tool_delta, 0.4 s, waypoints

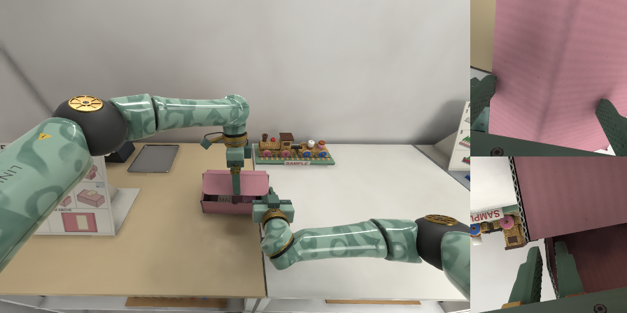R 107 466 352, 2 30 95, -100 2 1, 16. L 7 410 362, 5 97 -23, 4 23 97, 109. Base. Head 3 41. Camera 1344, 0 66 75, 100 0 0

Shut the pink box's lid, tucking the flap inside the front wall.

R500485468500501499503 L500500500 B500500500
